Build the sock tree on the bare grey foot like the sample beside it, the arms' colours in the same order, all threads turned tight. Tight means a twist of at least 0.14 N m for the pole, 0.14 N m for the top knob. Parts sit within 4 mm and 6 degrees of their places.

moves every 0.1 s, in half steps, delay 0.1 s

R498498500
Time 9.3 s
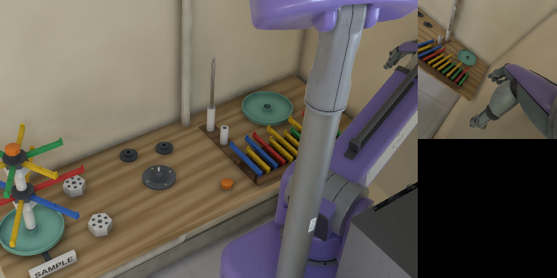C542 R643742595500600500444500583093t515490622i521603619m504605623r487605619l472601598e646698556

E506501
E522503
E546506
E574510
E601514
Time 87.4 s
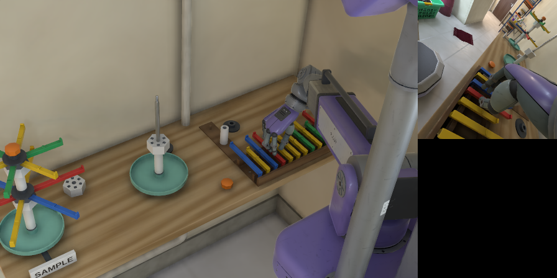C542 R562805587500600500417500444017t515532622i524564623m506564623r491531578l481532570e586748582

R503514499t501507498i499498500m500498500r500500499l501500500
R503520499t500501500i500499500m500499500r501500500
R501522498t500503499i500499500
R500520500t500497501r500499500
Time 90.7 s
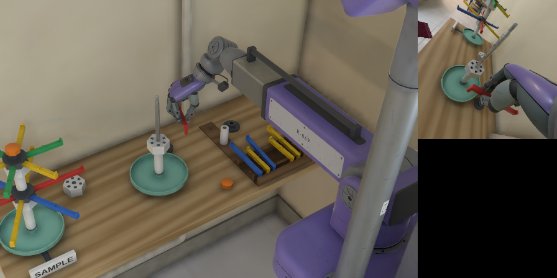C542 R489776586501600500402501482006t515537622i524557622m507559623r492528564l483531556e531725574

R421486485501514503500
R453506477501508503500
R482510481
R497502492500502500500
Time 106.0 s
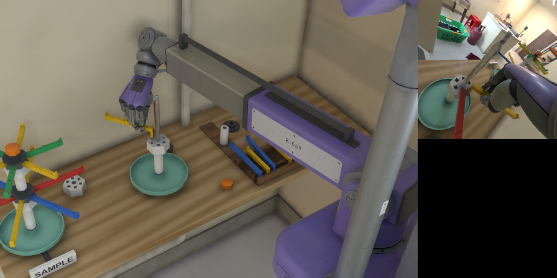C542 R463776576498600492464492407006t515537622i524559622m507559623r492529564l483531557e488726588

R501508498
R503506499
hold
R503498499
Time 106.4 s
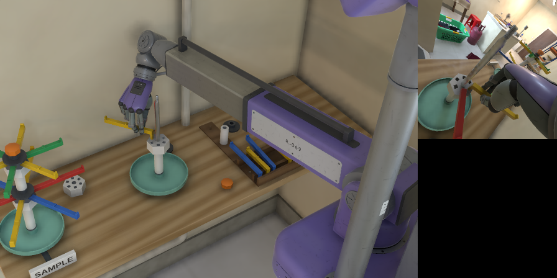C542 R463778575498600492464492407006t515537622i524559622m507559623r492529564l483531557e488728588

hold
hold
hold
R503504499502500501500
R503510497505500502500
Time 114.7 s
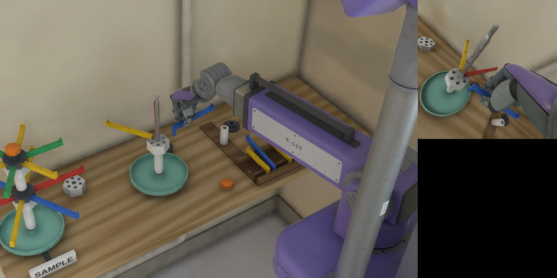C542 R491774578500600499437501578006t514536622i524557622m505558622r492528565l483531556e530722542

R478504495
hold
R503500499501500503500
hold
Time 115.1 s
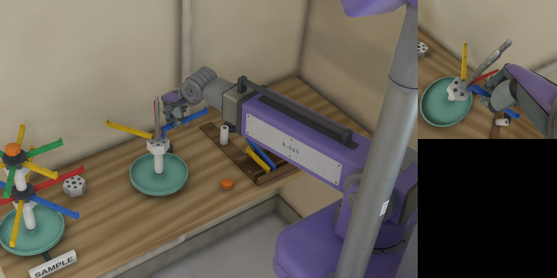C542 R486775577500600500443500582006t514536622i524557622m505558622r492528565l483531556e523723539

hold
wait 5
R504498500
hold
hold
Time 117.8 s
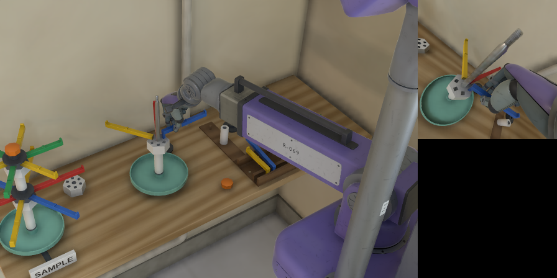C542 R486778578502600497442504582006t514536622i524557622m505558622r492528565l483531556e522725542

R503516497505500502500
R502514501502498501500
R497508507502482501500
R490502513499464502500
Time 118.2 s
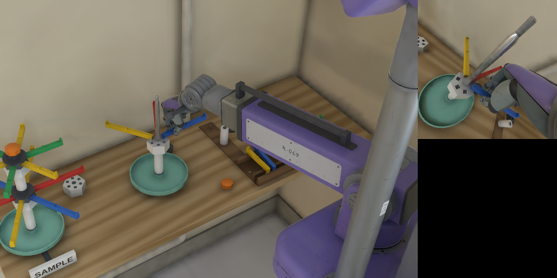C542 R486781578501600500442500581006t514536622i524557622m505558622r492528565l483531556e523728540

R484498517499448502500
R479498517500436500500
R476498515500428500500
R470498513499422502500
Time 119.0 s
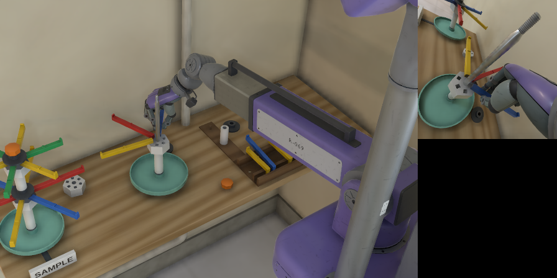C542 R475782583500600501400500500006t514536622i524557622m505558622r492528565l483531556e518729566

R468498483498414499500
R471498481498416499500
R475498478498424499500
R480498476498432499500
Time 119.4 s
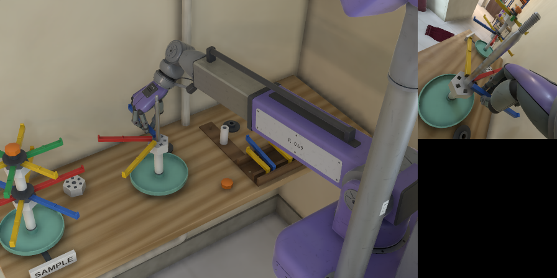C542 R467782580500600501419500441006t514536622i524557622m505558622r492528565l483531556e504729579

R488498477500442500500
R491498481500452500500
R497498488498470499500
hold
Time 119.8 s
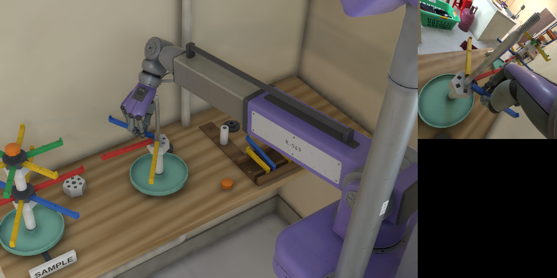C542 R464782575499600501451500413006t514536622i524557622m505558622r492528565l483531556e492729583

hold
hold
Rt502516493i498492497m500493497
R503498499499500497500t501506498i499497499m500498499r500500499
Rt500499500i500501500m500501500r500500501
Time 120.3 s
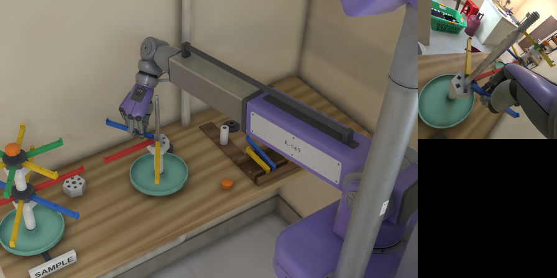C542 R464782575499600500456500410007t514536622i523557622m505558622r492528565l483531556e490729583

Rr499500500
Ri500501500m500501500r500500499
R503496499t501500500i500501500m500501500r500500499
R503492499501500503500t501497500i500503501m500503500
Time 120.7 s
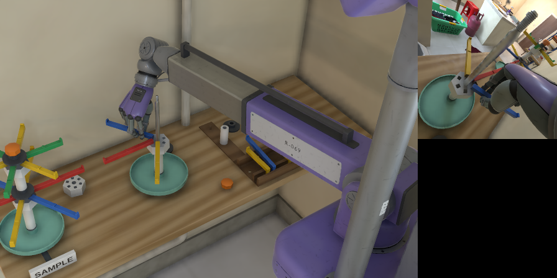C542 R464782575501600500456500410010t513534622i523559622m505560623r492528565l483531557e490729583

R504486502501502503500t501496500i500503501
R515472511502512501500t500497500r500500501
R530460522503524499500t500499500i500502500r500501505l500500502
R556462541503546497500r500501506l499500509
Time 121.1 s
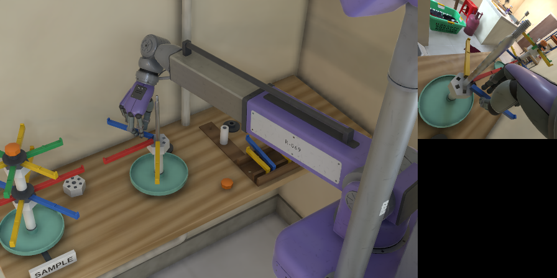C542 R464779576500600500453500412017t514531622i523562623m505563623r492528565l483531557e492727583

R580472556504562495500t501501500m501501500l500499509
R605494549504558495500r499502508l500501509
R618516531505544498500r499501503l500500505
R623532514504528500500r499501503
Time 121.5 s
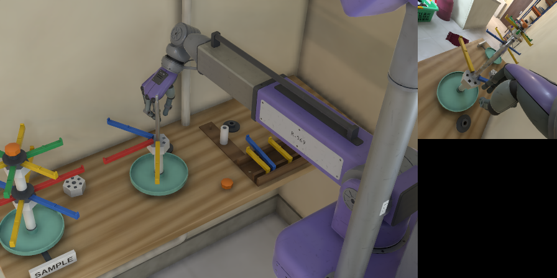C542 R480774586503600502424504435017t515531622i523563623m506563623r492529573l483531565e512722585

R623540500506516501500r500501502l500501502
R620548492506508501500l500501502
R618552485r500501502l500501502
R618552485504500500500l500501502
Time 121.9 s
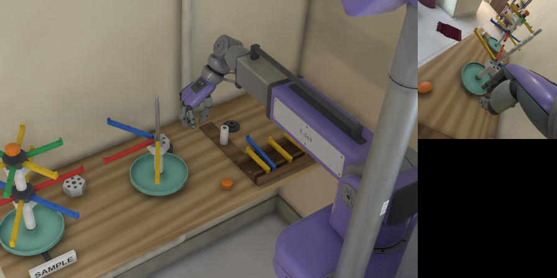C542 R505783587503600506415505448017t515532622i523563623m506564623r492531577l482531569e537728580

R618548485
R618546487
R619542490497500501500
R621536493493502501500
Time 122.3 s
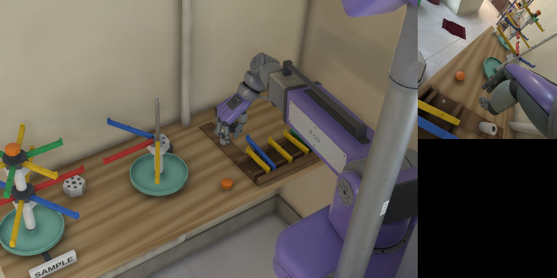C542 R530793584502600508415506448017t515532622i523563623m506564623r491532578l482532570e559737574

R615532497490504502500
R586536499491502500500
R553540500494500499500
R522526501496500498500
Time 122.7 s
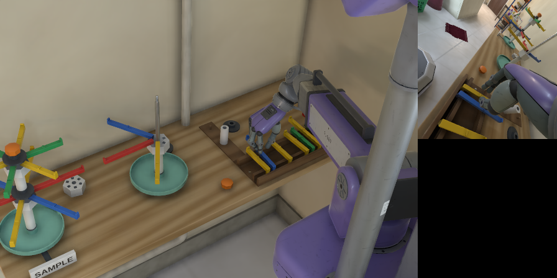C542 R553801583500600502413501450017t515532622i523563623m506564623r491532579l482532570e579744575

R506508501
hold
hold
hold
hold
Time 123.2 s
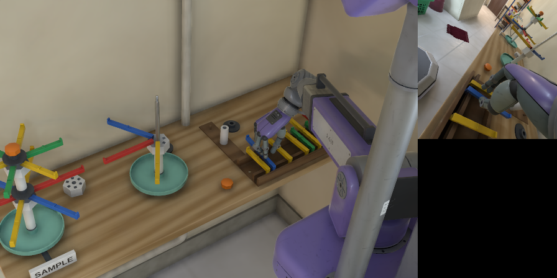C542 R555805583501600501413501450017t515532622i523563623m506564623r491532579l482532570e581747576

hold
R498500499
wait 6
R504506500499500502500
R508514501
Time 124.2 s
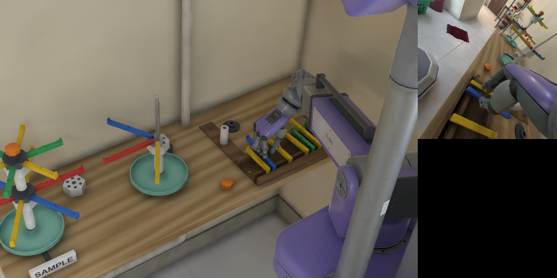C542 R555805583501600501413501450017t515532622i523563623m506564623r491532579l482532570e581747576

R506520501
R504518500
R504514500
R505510502
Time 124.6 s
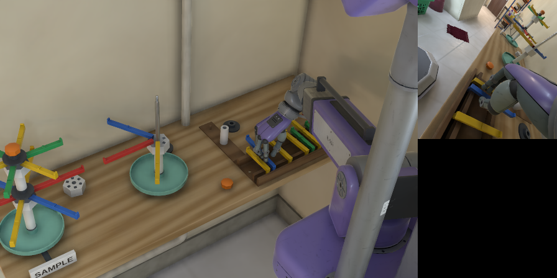C542 R556808583500600500413500450017t515532622i523563623m506564623r491532579l482532570e582751576

R505508502498500499500
R504508502
R502504501498500499500
hold
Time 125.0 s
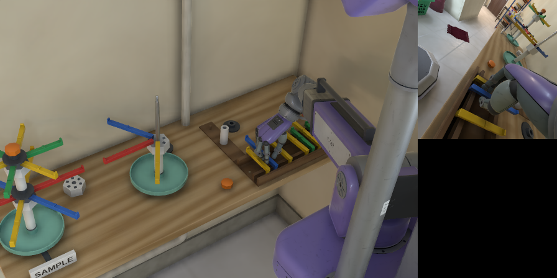C542 R557811583500600499413500450017t515532622i523563623m506564623r491532579l482532570e583753577

hold
Rt500503500i500496499m500497500
R500500500502500501500t500505500i500494499m500496500
Ri500496499m500496500
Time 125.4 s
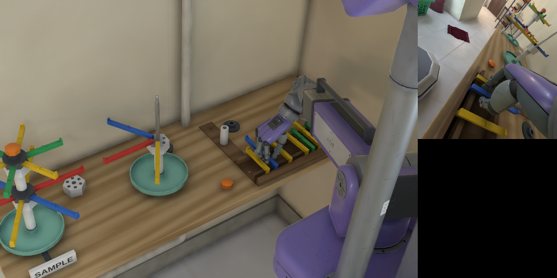C542 R557811583500600499413500450016t515532622i523562623m506563623r491532579l482532570e582753577

Rt500504500m500495500
R503498499t500503499i500501500m500499499
Rt501511495i499497499m499495497r500499497l501500498
Rt502519491i499492498m499491495r500499496l501499496
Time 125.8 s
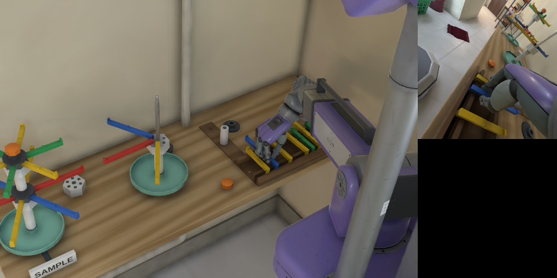C542 R557811583500600500413500450010t515535622i524559622m507560623r491532579l482532570e583753577

R500500500t502520491i498490497m499489495r500499496l502499496
R498482499i498489497r500499496l502499496
R498452499500502500500m500489495r500499496l502500496
R484434493500520500500r500499496l501499496
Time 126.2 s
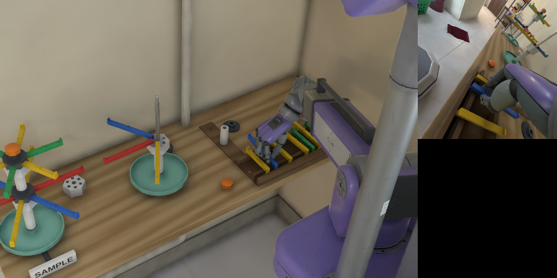C542 R557810583500600500413500450007t516537621i523559622m506559622r492531575l483531566e583752577

R458432486500548500500r500499496l501499496
R438442487502566501500m499490496r500499496l500499496
R429452497501574503500
R421462515501576503500r500499496
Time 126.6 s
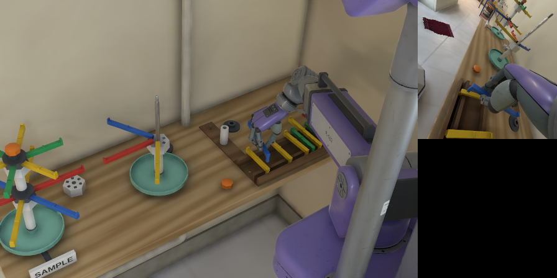C542 R549796582501600500403500477007t515537621i523558622m507559622r492529570l484530560e580740568

R412468535501576503500r500499496l500501498
R404470543502576501500
R400468536502576501500r500500496
R398468518502576501500
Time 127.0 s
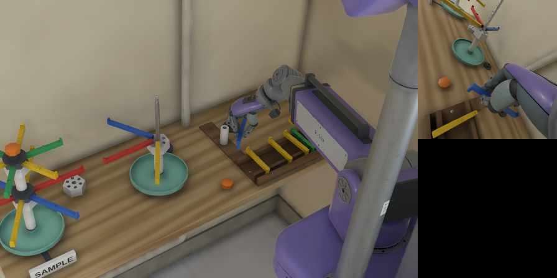C542 R532789587501600499405501531007t515537621i523558622m507559622r492528567l483531557e567734559

R396466502502576501500
R403466483502574501500
R410464466504574502500
R423464448504576502500
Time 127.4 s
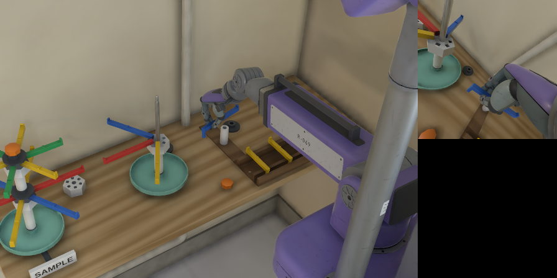C542 R511783588501600499435502576007t515537621i523558622m507559622r492528565l483531557e545729550

R441466436502576501500
R462470428502576501500
R482472424502576501500
R486474428500574500500
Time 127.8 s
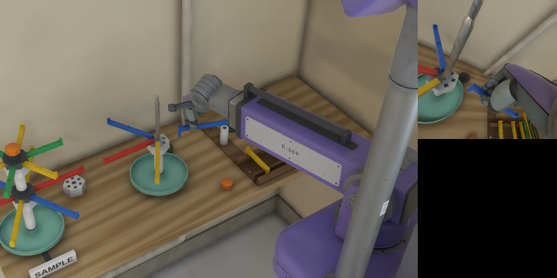C542 R497776576500600500484500599007t515537621i523558622m507559622r492528565l483531557e525724532

R477482444500572500500
R465494467498560499500
R457510489498542499500
R464514502498524499500
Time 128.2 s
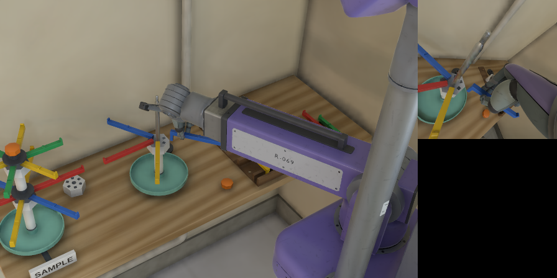C542 R492772564500600501533499594007t515537621i523558622m507559622r492528565l483531557e508721522

R483508503
hold
hold
hold
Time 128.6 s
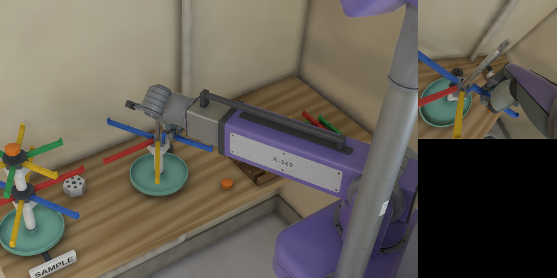C542 R487774564500600501543499590007t515537621i523558622m507559622r492528565l483531557e501723524

hold
Rt501519492m499489495r500501498
hold
R504498500
hold
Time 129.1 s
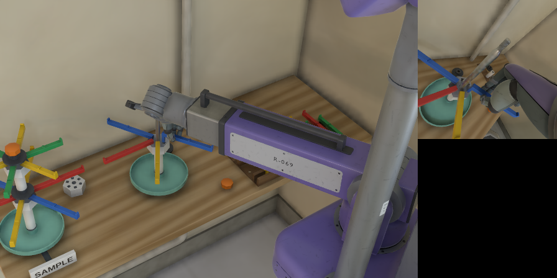C542 R487774564500600501543499590007t515537621i523558622m507559622r492529564l483531557e501723524

hold
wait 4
R498502499504510495500
R495506496506518492500
R497508497505512494500
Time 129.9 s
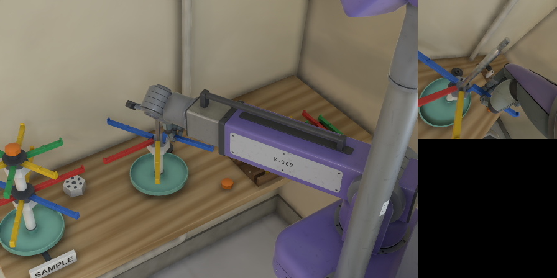C542 R487775564502600502545498589007t515537621i523558622m507559622r492529564l483531557e499723524

R504508502
R505508502
R504510502
hold
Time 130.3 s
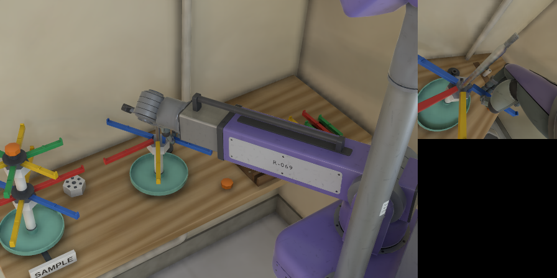C542 R487777564505600504550494587007t515537621i523558622m507559622r492529564l483531557e497726524

hold
hold
R502506501497502501500
R502514501496502500500
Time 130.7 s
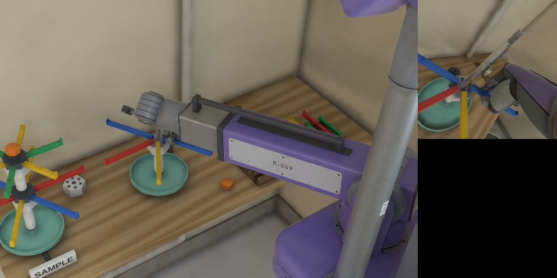C542 R487778564505600504550494587007t515537621i523558622m507559622r492529564l483531557e497727524

R502516501496500500500
R502514501i499492498
R504508502500496500500
R503502503500494500500
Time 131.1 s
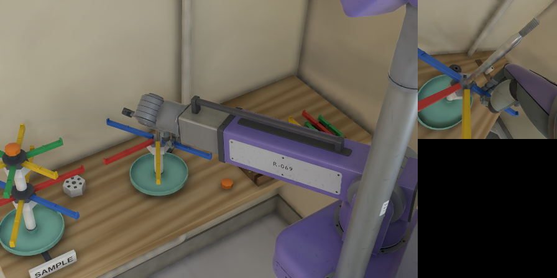C542 R487781564505600501550497587007t515537621i523558622m507559622r492529564l483531557e496729525

R504498502
hold
hold
R502498501
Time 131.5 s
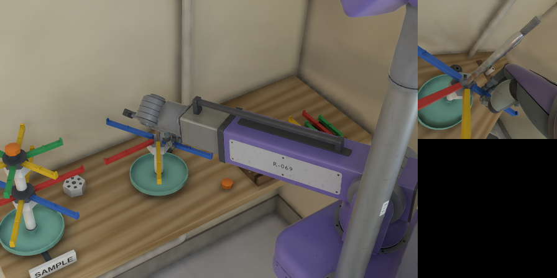C542 R487781564505600501548497588007t515537621i523558622m507559622r492529564l483531557e497729525

Rt502515494i499494498m499492496
R502498501501500503500t500505499i500498500m499497499r500500499
Rt500499500i500501500m500501500r500499500
R503498499501500503500r499500500
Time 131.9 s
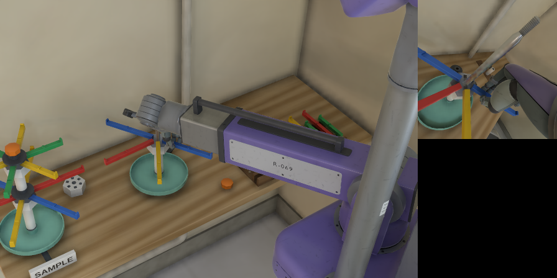C542 R487781564504600502548497588008t514535622i523558622m507559623r492529564l483531557e497729525

Rt500500499i500501500r500500499
Rt500500499i500501500m500501499r500501500
Rt500498500i500503501m500503500
R502494501501500498500t500498500
